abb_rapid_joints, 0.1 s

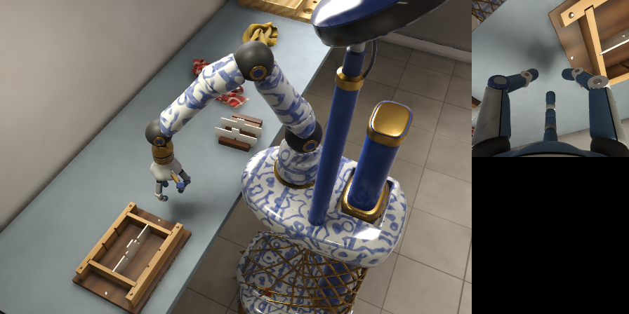R joints -44 22 -6 113 5 45 4, 380 266 127, -1 2 -100, 86 52 0, 44, tips 0 -30 146, 26 15 147, -26 15 147. Torso joints 582. Base. Camera -184 900 1232, 30 -58 -76, -89 -46 -1
MoveAbsJ [-44.1,22.2,-6.1,112.8,5.1,45.2,3.8], vmax, fine, tool0;
g_MoveTo 44.3;
Set_thumb [0.0,-30.5,146.4];
Set_index [26.1,14.8,146.6];
Set_middle [-25.7,15.4,146.6];
Set_torso [582.3];
Set_base [0.0,0.0,0.0];

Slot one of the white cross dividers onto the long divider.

MoveAbsJ [-37.2,17.4,-4.9,120.4,3.1,43.2,-12.8], vmax, fine, tool0;
g_MoveTo 43.8;
Set_thumb [0.0,-30.2,146.0];
Set_index [26.5,14.7,146.5];
Set_middle [-25.8,15.4,146.5];
Set_base [0.0,0.1,0.0];
